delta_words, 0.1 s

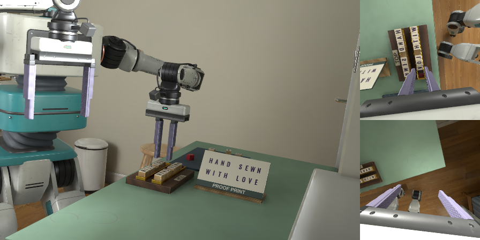R -262 191 1004, 0 100 0, -73 0 -68, 128. L -14 355 1341, 0 100 0, -93 0 37, 30. Base. Camera 418, 2 17 98, 99 -11 0

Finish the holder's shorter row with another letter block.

R right 0 L right 12 up 17 away 14 cw 4 B500500500
